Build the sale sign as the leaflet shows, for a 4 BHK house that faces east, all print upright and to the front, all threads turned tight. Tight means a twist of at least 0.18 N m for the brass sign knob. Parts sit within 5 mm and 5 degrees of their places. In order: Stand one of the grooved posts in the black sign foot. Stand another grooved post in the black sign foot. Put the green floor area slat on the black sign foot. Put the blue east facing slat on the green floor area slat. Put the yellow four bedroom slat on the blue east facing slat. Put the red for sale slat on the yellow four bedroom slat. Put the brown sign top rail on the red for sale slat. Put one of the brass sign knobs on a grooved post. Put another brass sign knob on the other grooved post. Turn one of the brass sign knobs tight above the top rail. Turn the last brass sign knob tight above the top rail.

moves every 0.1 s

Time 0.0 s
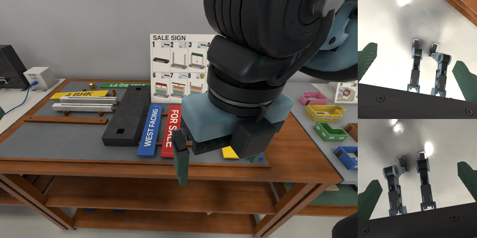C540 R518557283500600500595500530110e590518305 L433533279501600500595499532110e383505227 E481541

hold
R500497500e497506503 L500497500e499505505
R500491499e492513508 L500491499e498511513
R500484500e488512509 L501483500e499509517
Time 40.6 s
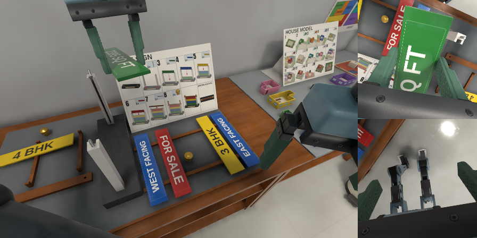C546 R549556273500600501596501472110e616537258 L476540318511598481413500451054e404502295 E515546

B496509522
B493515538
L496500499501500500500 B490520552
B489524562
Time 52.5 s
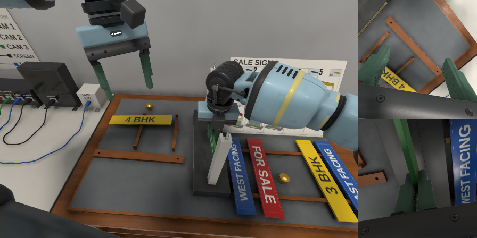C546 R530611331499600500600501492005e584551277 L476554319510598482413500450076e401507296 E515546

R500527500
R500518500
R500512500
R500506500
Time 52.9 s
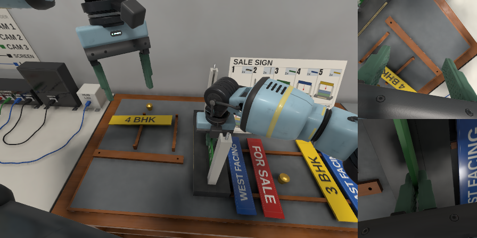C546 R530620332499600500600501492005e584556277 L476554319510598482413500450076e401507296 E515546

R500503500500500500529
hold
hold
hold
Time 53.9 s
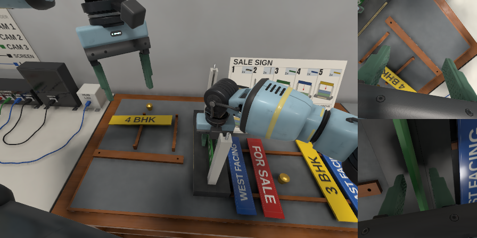C546 R530620331499600500600501492034e584555277 L476554319510598482413500450076e401507296 E515546

R500471500
R500458500
R500447501
R500442500
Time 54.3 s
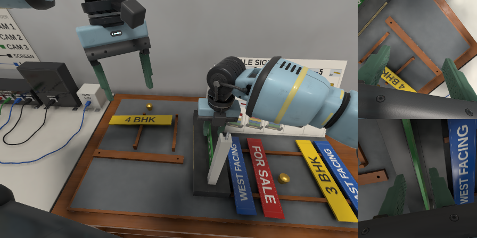C546 R530603332499600500600501492034e585547277 L476554319510598482413500450076e401507296 E515546

R500438500
R501439500e495464500
R503443500499502499500
R508447498499506499500
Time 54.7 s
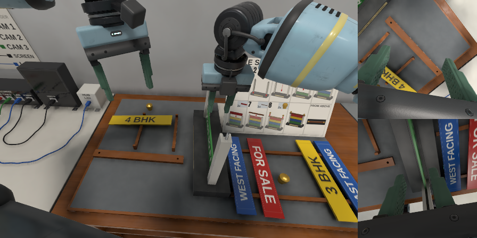C546 R531577331500600500600500491034e584532276 L476554319510598482413500450076e401507296 E515546

R518460494500513500500
R530474491500521500500
R542488488500529500500
R548497486500534501503
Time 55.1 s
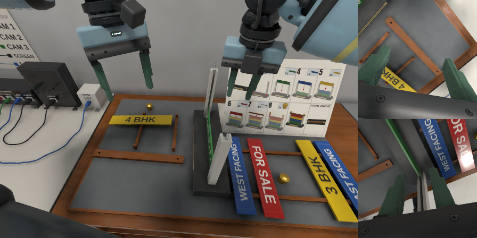C546 R543564328500600500593500462034e593526272 L476554319510598482413500450076e401507296 E515546

R550505485500536501500
R549511485499537500508
R547518485499537500500
R545524486500537500507
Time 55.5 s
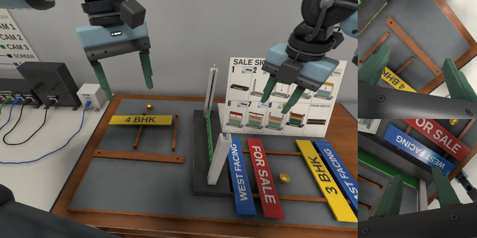C546 R564568321499600500559501419042e611529262 L476554319510598482413500450076e401507296 E515546

R544528486500537500500e531511475
R544529486499537500506e528510474
R544529487500537500500
R544529487500537500504
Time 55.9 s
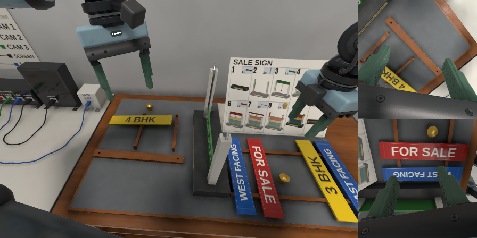C546 R583581315499600500507500400055e624535250 L476554319510598483413500450076e401507296 E515546

R543530486500536500500
R543529486500536500500
R544529486500537500500
R544529487500537500500
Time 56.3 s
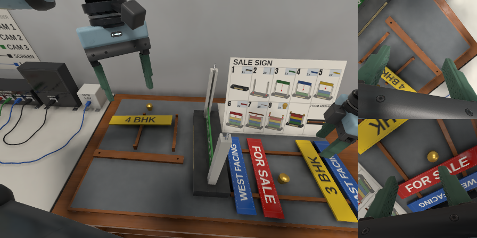C546 R602594309499600500453500412059e632541238 L476555319510598482413500450076e401507296 E515546

R544530487500537500500
R543531487500537500500e511508477
R542531486500537500500
R542530487500536499500 L500500500
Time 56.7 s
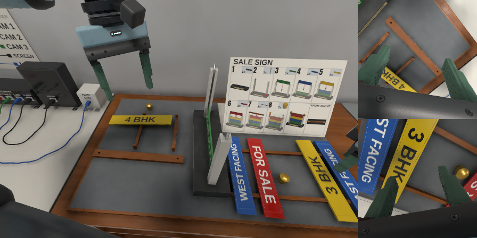C546 R621607303499600500413499450059e637545228 L476554318510598482413500450076e401507296 E515546

R541531487500535499500
R538530488500534500500
R532524490500528500500
R523517493500520500500
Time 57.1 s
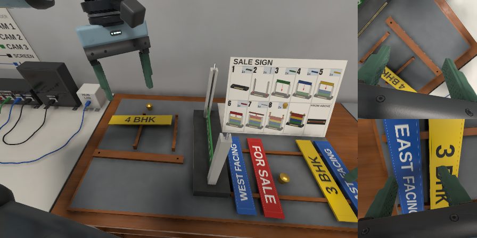C546 R637619298499600500400499497059e639549222 L476554318510598482413500450076e401507296 E515546

R513509496500511499500
R506504498500505499500
hold
hold
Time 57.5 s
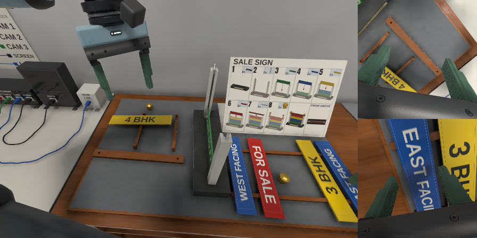C546 R641622296500600500400500508059e639550221 L476554318510598482413500450076e401507296 E515546

hold
R499507501
R499514502501500501500
R500519501
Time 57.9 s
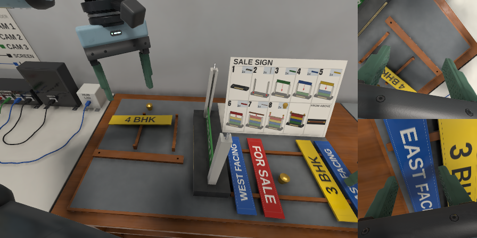C546 R641626297499600501400499508059e639552222 L476554318510598482413500450076e401507296 E515546

R501520501
R500518501
R500515500
R500510500
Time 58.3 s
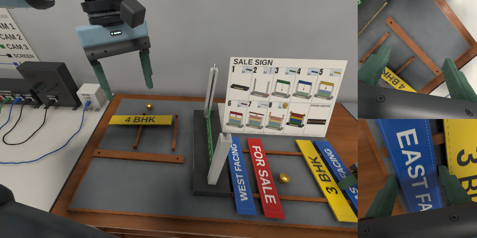C546 R641633297499600501400499508059e638555223 L476554318510598482413500450076e401507296 E515546

R500507500e499499502
R500504500
hold
hold
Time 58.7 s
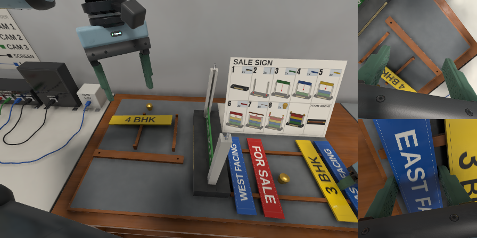C546 R641635297499600501400499508059e638555224 L476554319510598482413500450076e401507296 E515546

hold
R500499500500500500460
R500499500500500500460
R500500500500500500460
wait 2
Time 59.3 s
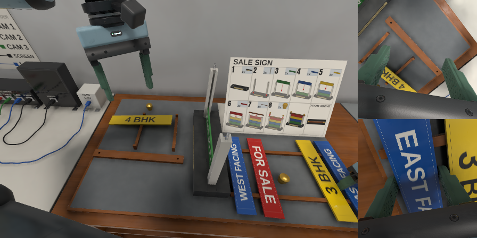C546 R641634297499600501400499508059e638555224 L476554319510598482413500450076e401507296 E515546

hold
R500500500500500500460
R500500500500500500490
R500500500500500500490
R500500500500500500490
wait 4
R500491500 L506502500501502499500
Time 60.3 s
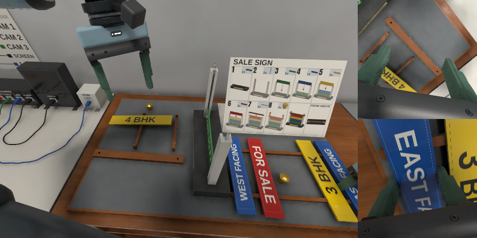C546 R641634297499600501400499508054e638555224 L476554319510598483413500451076e401507296 E515546

R499482500 L515504499501504498491
R495473501501500502500 L529508498502507496500
R488469501501500505500 L541512498504510494484
R475473502501502510500 L551516498505513493500
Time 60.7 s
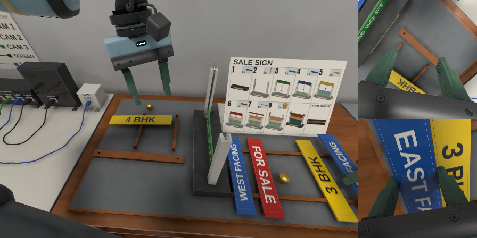C546 R637622297494600502401494509054e639551221 L490558318515598485408508462058e408508300 E515546

R461479503502503516500 L558517498505514492491e539504516
R448481503503503521500 L562518498505514491500e542504514
R439477504504503525500 L562518497505515491491
R436475504504504526500 L561518497506515491500
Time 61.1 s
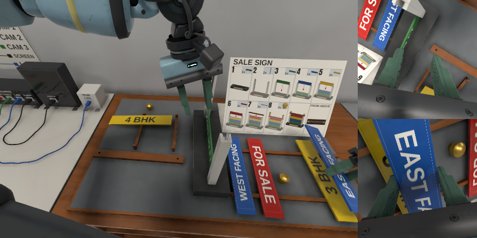C546 R614613299464593508408463512054e639551219 L517566317523596488404521484040e426511307 E515546

R436474504505504527500e501503496 L561517497506515490500
R435474504505504527500e501503496 L562517497506515490500
R436473505504504527500e500506497 L562517497506514491500
R437473504504504527500e499509499 L560517497505514491500
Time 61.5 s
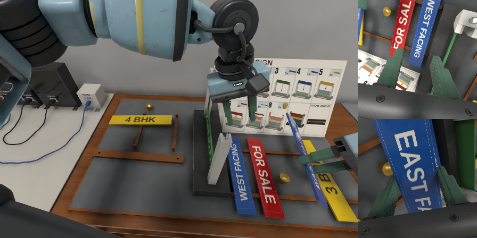C546 R586602301432572516430430513054e640553218 L543574315533594490406534507040e446517310 E515546

R439472504505504526500 L556515498505514491500
R446476504504504523500 L546513498505511493500
R455479504503503520500 L534509499504508494500
R470486502502502514500 L519505500
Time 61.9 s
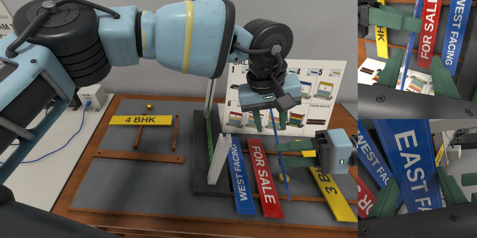C546 R565592303414546523455411512054e639558219 L561579314540591489412542523040e462525308 E515546

R483492501501502508500 L507502501501501498500
L502500500
R498499500501500501500
hold
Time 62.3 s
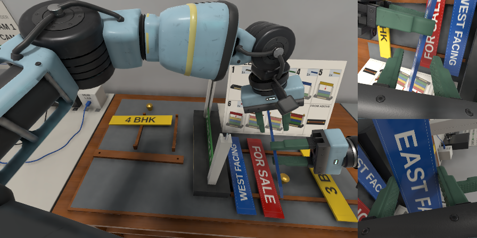C546 R562591303413542525460409511054e639559219 L562579314541590489413543524040e464526308 E515546

hold
L501505500
L502510500
L503515499
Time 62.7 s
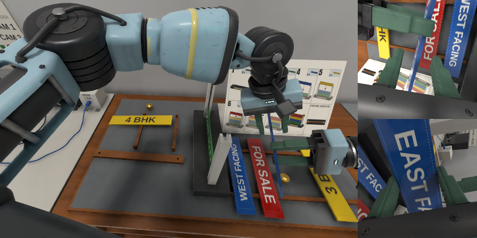C546 R562591303413542525460409511054e639559219 L563582314541590489413543524040e464527308 E515546

L504517498
L507519498
L508519498
L507515498
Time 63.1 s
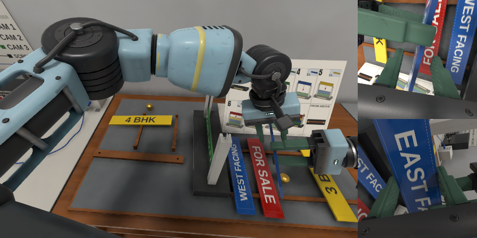C546 R562591303413542525460409511054e639559219 L565590313541590489413543524040e467531308 E515546

L504509499
hold
hold
L500500500500500500460
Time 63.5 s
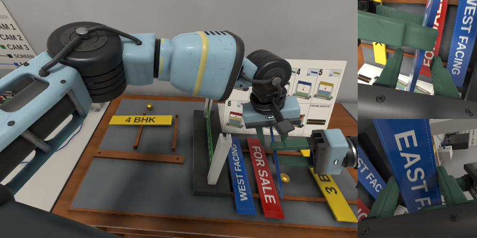C546 R562591303413542525460409511054e639559219 L566592313541590489413543524040e468533308 E515546

hold
hold
hold
hold
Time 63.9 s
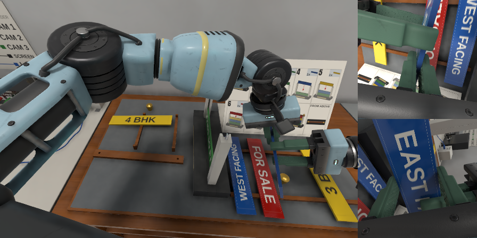C546 R562591303413542525460409511054e639559219 L566592313541590489413543524005e468533308 E515546

hold
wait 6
R500500500500500500522
hold
hold
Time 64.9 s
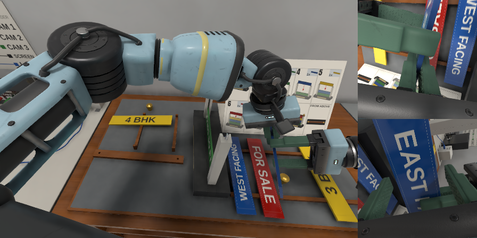C546 R562591303413542525460409511076e639559219 L566592313541590489413543524005e468533308 E515546

hold
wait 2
R503499499 L500499500
R509496498 L499498500
R518491496499500499500 L498496500
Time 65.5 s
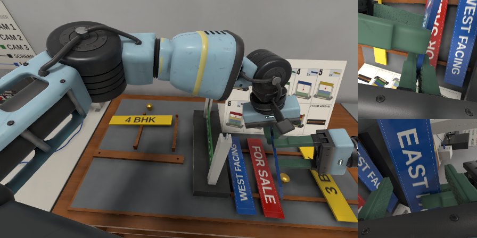C546 R565590302413542525459409511076e639559218 L566591313541590489413543524005e468532308 E515546

R527487493498501498500 L498494500
R530487493496503496500 L498490501
R526490494491507492500 L498486501
R522492496485510486500 L498476501
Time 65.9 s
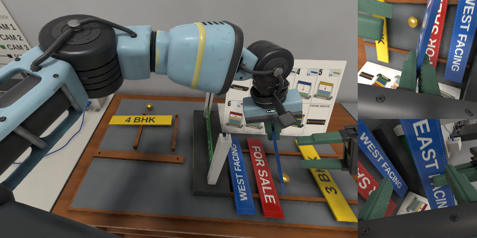C546 R576585299419553526453415524076e641554211 L565586314541590489413543524005e467530308 E515546

R520493496480513481500 L499464500
R521494495477515479500 L500451500
R522494495476516478500e498477514 L499444500
R522493494476516477500 L497443500501503500500
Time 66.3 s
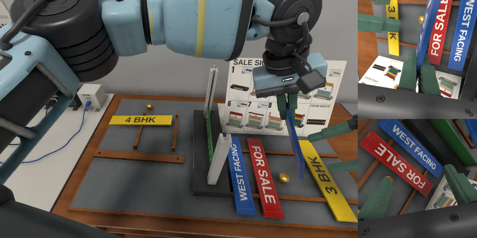C546 R586582297445582518440447560076e641545214 L564564314541590489413543524005e466521306 E515546

R523492494476516476500 L493449501502509500500
R522492493476516478500 L489460502503516499500
R519492494478514480500 L484474504505524499500
R515494494483511484500 L481485506507530499500
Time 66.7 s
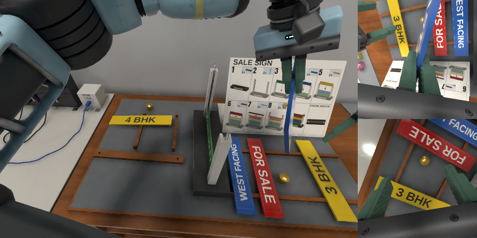C546 R595578294475597497446489584076e638537224 L559549315538591484424541551005e465515304 E515546

R510495496489507489500 L480491506508534499500
R505498497493504494500 L481495507508536499500
R502499499 L482498508508536499500
L483500508508536499500
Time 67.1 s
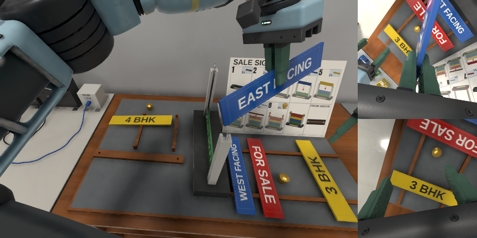C546 R597577293482598490451500587076e636534229 L550547318529593477462534586005e465517305 E515546

L485501509508536499500
L487503510508536499500
L489505511508536499500
L490507512508536499500
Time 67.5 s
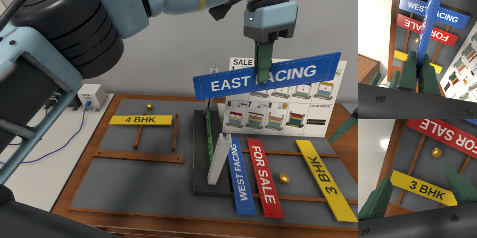C546 R597577293482598490451500587076e636534229 L545549323518595475514523596005e468519304 E515546

L491508512509537499500
L491507513509536499500
L490505512508536499500
L488504512508536499500
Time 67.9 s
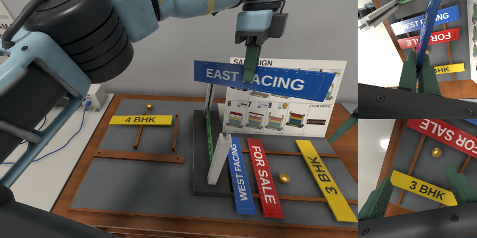C546 R597577293482598490451500587076e636534229 L541552328507598481563511577005e472520303 E515546

L486502512509536499500
L485501512509536499500
L485500512508536499500e488495503
L486500511508535500500
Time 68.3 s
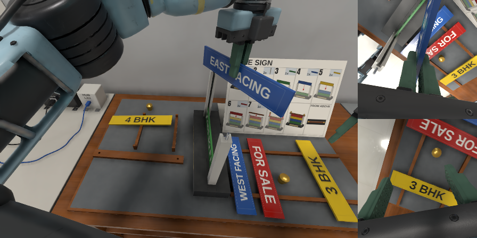C546 R597577293482598489451500587076e636534229 L534552333501600492594502535005e468518304 E515546

L486499511507534500500
L489499509506529499500
L492500507505521499500
L495503504503513500500
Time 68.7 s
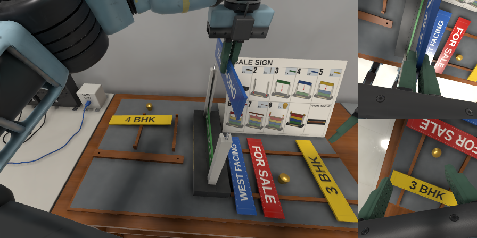C546 R597577293482598490451500587076e636534229 L530552336500600501600500497005e463518306 E515546

L498506501501507500500
L499509501
L500511501
L500510500
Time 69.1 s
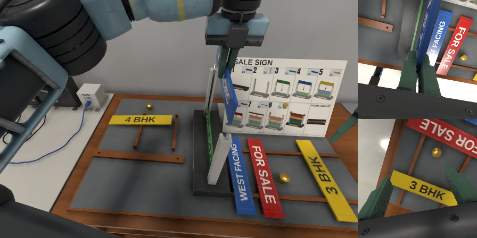C546 R597577293482598490451500587076e636534229 L530556337500600501600500493005e461520307 E515546

hold
L500501500
hold
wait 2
L500501499
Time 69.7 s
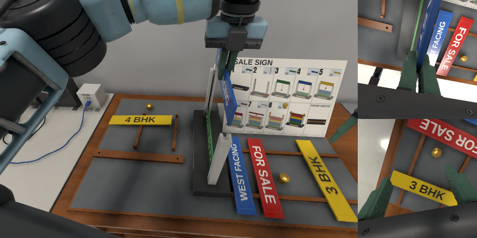C546 R597577293482598490451500587076e636534229 L530557337500600501600500493005e461520308 E515546

L500502499
L500503500
L500504500
L500504500
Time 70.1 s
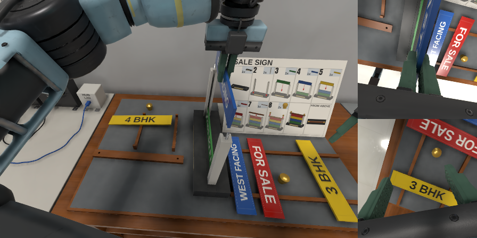C546 R597577293482598490451500587076e636534229 L530558337500600501600500493005e460521308 E515546

L499503500
L499503500
L500505500
L500508500
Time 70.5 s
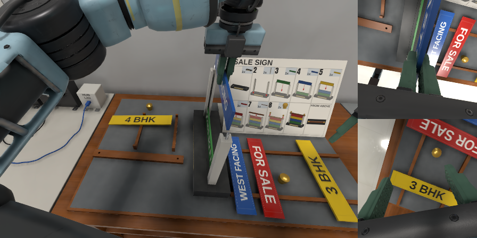C546 R597577293482598490451500587076e636534229 L529560337500600501600500493005e460522308 E515546

L500510500
L500511500
L500512500
L500512500
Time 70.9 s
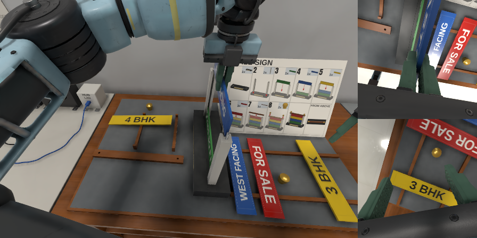C546 R597577293482598490451500587076e636534229 L529565337500600501600500493005e459524309 E515546

L500511500
L500508500
L500505500
hold
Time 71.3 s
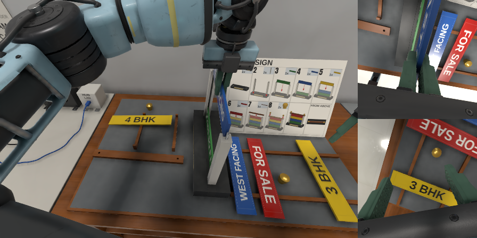C546 R597577293482598490451500587076e636534229 L529568337500600501600500493005e458526310 E515546

hold
hold
L500505499
L500513499
L500525500
